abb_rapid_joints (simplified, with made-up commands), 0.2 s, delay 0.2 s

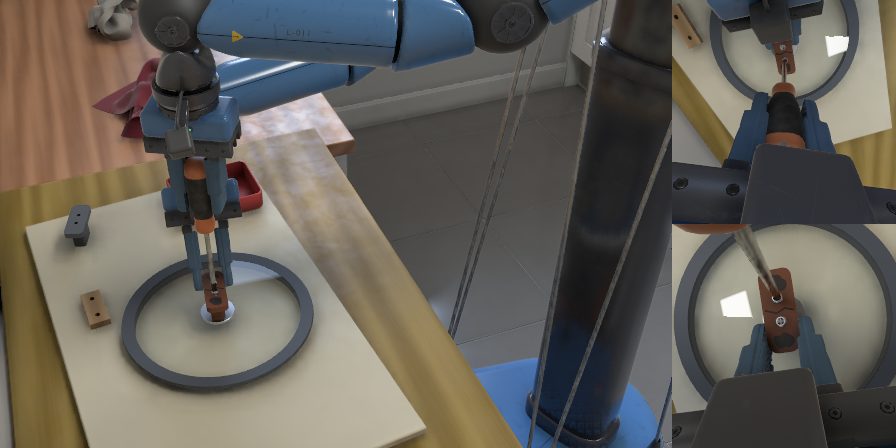R joints 17 7 80 35 -79 -81, 526 -218 64, 30 50 -81, 86 -51 0, 26. L joints -41 48 48 0 -96 -101, 545 -188 219, -1 -1 -100, -62 78 0, 29. Torso joints 843. Base. Camera 972 492 801, -54 -57 -62, -72 69 -1
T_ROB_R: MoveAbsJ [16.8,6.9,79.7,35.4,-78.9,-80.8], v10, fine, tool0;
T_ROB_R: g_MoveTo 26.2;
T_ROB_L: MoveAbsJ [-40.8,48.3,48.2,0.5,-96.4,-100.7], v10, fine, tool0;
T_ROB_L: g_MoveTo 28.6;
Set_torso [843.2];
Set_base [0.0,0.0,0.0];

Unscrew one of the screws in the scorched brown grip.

T_ROB_R: MoveAbsJ [16.9,6.8,80.0,35.5,-79.0,-80.8], v10, fine, tool0;
T_ROB_R: g_MoveTo 0.5;
T_ROB_L: MoveAbsJ [-40.8,47.6,48.9,0.5,-95.9,-73.7], v20, fine, tool0;
T_ROB_L: g_MoveTo 0.2;
